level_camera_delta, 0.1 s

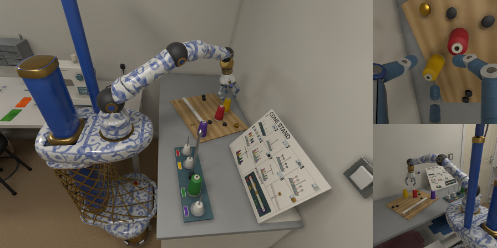R 309 572 954, 27 96 2, -86 24 44, 61, tips 0 -38 146, 33 19 147, -33 19 146. Base. Camera 1603, 6 66 75, 100 -9 0

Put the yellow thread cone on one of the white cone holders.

R522516545498492492499t500500500i500500500m500499500
